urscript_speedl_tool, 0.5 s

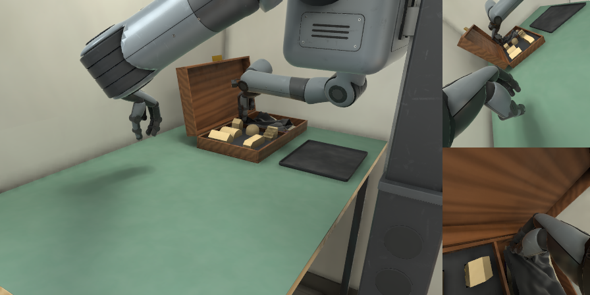R 101 392 1418, 0 100 1, -22 -1 98, 0, tips 16 41 124, 24 50 125, 6 50 125, -14 43 56. L -193 323 983, 0 100 -1, -54 0 -84, 30, tips 17 -24 123, 26 -70 125, 6 -70 125, -13 -40 67. Base. Camera 1224, 1 34 94, 100 -4 0

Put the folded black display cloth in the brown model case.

speedl(in_tool([-0.005, -0.006, 0.002, 0.02, 0.01, -0.02]), a=5) # right
rq_move(201) # right
set_thumb([-0.007, -0.084, 0.024]) # right
set_index([0.004, 0.063, 0.013]) # right
set_middle([0.000, 0.058, 0.014]) # right
set_ring([0.000, -0.003, 0.020]) # right
speedl(in_tool([0.000, 0.000, 0.000, 0.00, 0.00, 0.00]), a=5) # left
rq_move(177) # left
set_thumb([0.000, 0.000, 0.000]) # left
set_index([0.000, 0.000, 0.000]) # left
set_middle([0.000, 0.000, 0.000]) # left
set_ring([0.000, 0.000, 0.000]) # left
set_base([0.000, 0.000, 0.000])
